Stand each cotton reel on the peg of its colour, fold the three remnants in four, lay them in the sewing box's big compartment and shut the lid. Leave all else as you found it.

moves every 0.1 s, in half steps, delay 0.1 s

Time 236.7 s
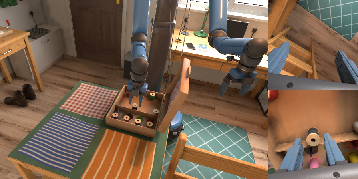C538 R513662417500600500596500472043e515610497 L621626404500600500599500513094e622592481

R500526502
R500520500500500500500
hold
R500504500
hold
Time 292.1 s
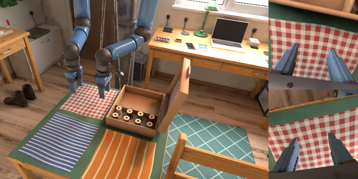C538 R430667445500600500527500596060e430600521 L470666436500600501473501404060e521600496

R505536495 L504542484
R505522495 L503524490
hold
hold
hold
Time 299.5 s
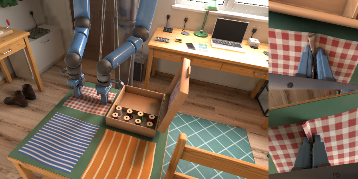C538 R431677444500600500527500596009e430599518 L471677432500600500473500404011e519599492

R501512496502500500497 L502512496500500500497
R501510496
hold
R500512498500500500500
hold
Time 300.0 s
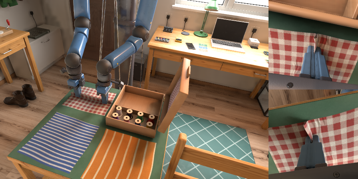C538 R431677444500600500527500596002e430599517 L471677432500600500473500404002e519599492

R500512498500500500506
hold
R501510496502500500500 L501510496
hold
R500512498
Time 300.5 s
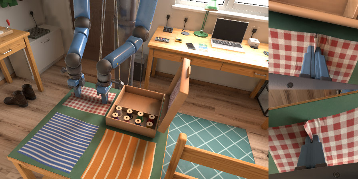C538 R431677444500600500527500596002e430599518 L471677432500600500473500404002e519599492

L502512496
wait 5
R501510496
L501510496
R500512498
hold
L502512496
R500510498
hold
hold
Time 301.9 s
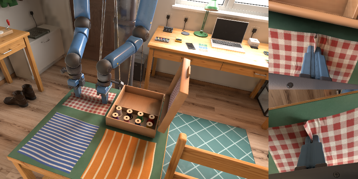C538 R431677444500600499527501596002e430599518 L471677432500600500473500404002e519599492

R501502496502500500504 L501502494502500500497
R501492496 L501492494
R499478492 L499478492
R499470492 L501470492500502500504
R499468490 L499468490
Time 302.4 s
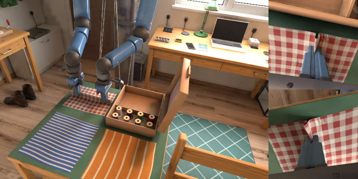C538 R430674443500600500527500596002e430599518 L471674432499600500473500404002e519599492

R498470488 L498470486
R496472481 L497472479
R497474477 L497474477
R495476475 L495474475
R495476473 L495474473
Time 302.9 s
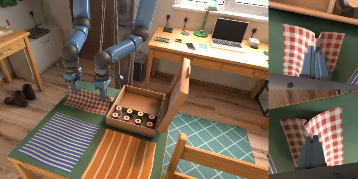C538 R429663439500600500527500596002e430599516 L470663428499600500472500404002e518599490

R495474475 L495476475
R495474475 L495476475
R493474473 L495474475
R493476473 L495474475
R495476473 L493476473
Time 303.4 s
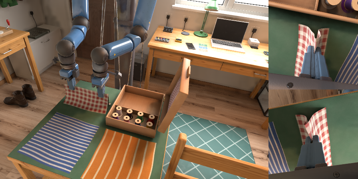C538 R428655433500600500527500596002e430597510 L468655422499600500472500404002e516597485

R495478475 L495478473500500498500
R495480477 L497480479
R496486483 L498486486
L499494490
hold
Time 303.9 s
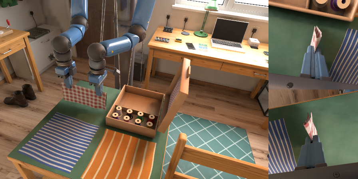C538 R426649428500600500527500596002e429595505 L467649417500600500472500404002e513595481

hold
hold
hold
hold
hold
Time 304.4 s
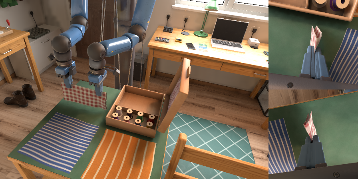C538 R426649428500600500527500596002e429595505 L466649417500600500472500404002e513594480

hold
hold
hold
R502510500 L504512501
R503518504 L505518507
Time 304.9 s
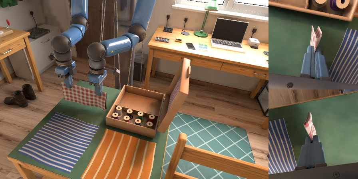C538 R426649429500600500527500596002e429595505 L467649417500600500472500404002e513594480

R507524509 L506524513
R506528513 L506528515
R508530517498500502500 L506530517496500501500
R508530519494500503500 L508530519494500503500
R508526519487500504500 L507526521489500505500
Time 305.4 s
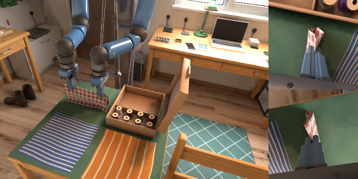C538 R428655433499600499527502596002e430596509 L468655422500600498472498404002e515596485

R508524519483500504500 L508524519485500506500
R508524519483500504500 L508524519483500506500
R508524517485500504500 L508524519483500504500
R508524517485500504500 L508524519485500504500
R508524519485500504500 L508524519485500504500
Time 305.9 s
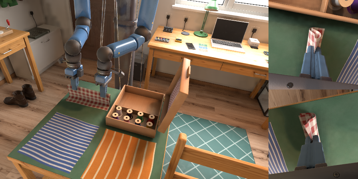C538 R429660439496599486527515595002e430600523 L470660427496599485473485405002e522600497

R508524519485500504500 L508524519485500504500
R508524519483500504500 L507524521485500504500
R507522521483500504500 L510522519485500504500
R507522521485500504500 L507520521485500506500
R509520521485500504500 L509520521485500506500
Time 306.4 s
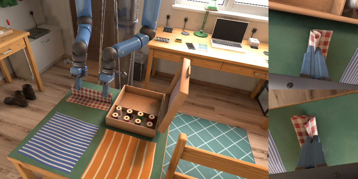C538 R431666446491595469526532591002e429602538 L472666434491595470474469409002e530602508

R509520523485500504500 L509518523485500504500
R509518523485500504500 L509518523485500504500
R509516523487500504500 L509518523485502504500
R511516526487500504500 L509516523487502504500
R511518526485500504500 L509516523487500504500
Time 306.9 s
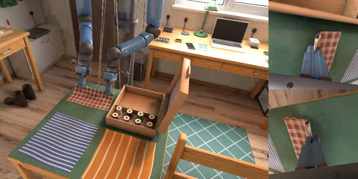C538 R433670453487589457525545586002e427602550 L474670442487589456475455414002e539602518

R509518525485500504500 L511516524485500504500
R509516525487500504500 L511516524487500504500
R510514519490500503500 L508514517489500505500
R506512513492500501500 L507512511492500503500
R503508506
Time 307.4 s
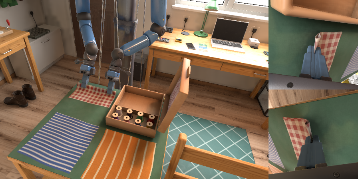C538 R435673459484583447523556580002e423600559 L475673448484583446478444420002e548600523

hold
hold
L502504496
hold
R504504499
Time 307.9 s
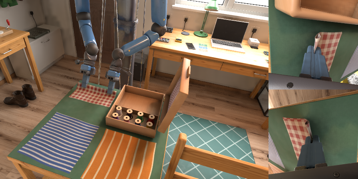C538 R435673460484582445523557579002e422600560 L476674449484582445478443421002e549600523

R504504501
hold
hold
hold
R502504496500500502516 L503504494500500500516
hold
